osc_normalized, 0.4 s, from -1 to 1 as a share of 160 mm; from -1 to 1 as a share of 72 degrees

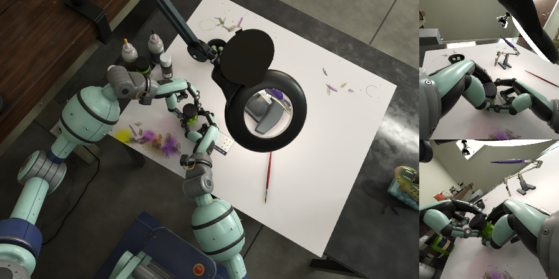R 612 187 34, 35 86 -38, 93 -38 0, 35, tips 14 21 124, 24 71 125, 7 72 126, -10 42 57. L 614 193 67, -11 -61 -79, -99 17 0, 27, tips 7 -24 123, 24 -64 125, 9 -67 126, -10 -40 59. Camera 311 -13 973, 28 12 -95, 55 -83 5

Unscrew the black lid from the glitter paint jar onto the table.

[0.000, 0.000, 0.000, 0.000, 0.000, 0.000, 0.59, 0.000, 0.000, 0.000, 0.000, 0.000, 0.000, -0.001, -0.005, -0.008, 0.000, 0.004, -0.007, -0.003, 0.007, 0.002, 0.002, -0.003, 0.175, 0.75, 0.017, -0.003, -0.004, 0.000, 0.000, 0.000, -0.004, 0.008, -0.005, 0.000, -0.003, -0.010]
